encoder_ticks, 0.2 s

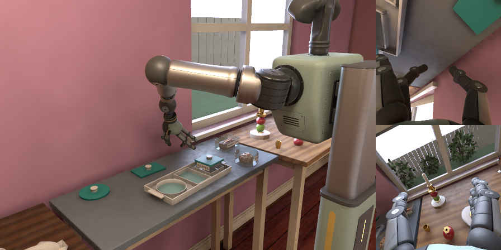R joints -36 4 83 136 -59 14 159, 317 -521 274, 100 -4 -7, -6 -95 -30, 126, tips 0 -75 145, 23 74 147, 0 74 147, -23 74 147. L joints 103 40 -123 92 -42 10 -1, 627 176 98, 21 -32 -92, 84 55 0, 44, tips 0 32 145, 23 -100 132, 0 -30 147, -23 -103 129. Torso joints 755. Base. Camera -482 1011 631, 74 -61 -30, -64 -77 -1
1644,2091,2987,3590,1375,2202,3860,126,0,-75,145,23,74,147,0,74,147,-23,74,147,3220,2498,648,3098,1568,2161,2036,44,0,32,145,23,-100,132,0,-30,147,-23,-103,129,755,0,0,2048

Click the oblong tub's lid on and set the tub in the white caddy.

1644,2091,2987,3590,1375,2201,3860,126,0,-75,145,23,74,147,0,74,147,-23,74,147,3227,2556,628,3086,1579,2174,2009,44,0,32,145,23,-104,128,0,-29,147,-23,-103,129,755,0,0,2048
